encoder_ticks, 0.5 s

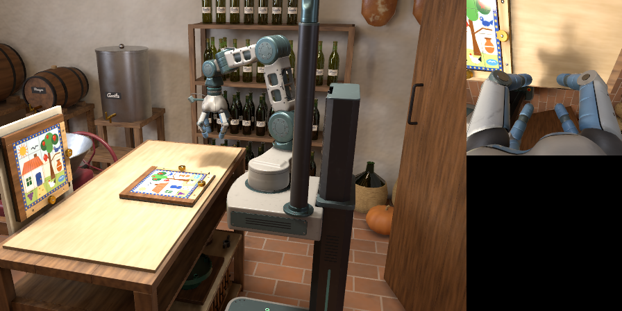R joints 104 -79 9 106 0 64 104, 341 -307 982, 0 0 -100, -62 -78 0, 69, tips 0 -44 157, 45 0 157, 0 44 157, -44 0 157. Torso joints 570. Base. Camera -165 1301 1510, 24 -90 -35, -97 -26 0
3228,1144,2154,3256,2051,2780,3232,69,0,-44,157,45,0,157,0,44,157,-44,0,157,570,0,0,2048

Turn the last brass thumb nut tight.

done
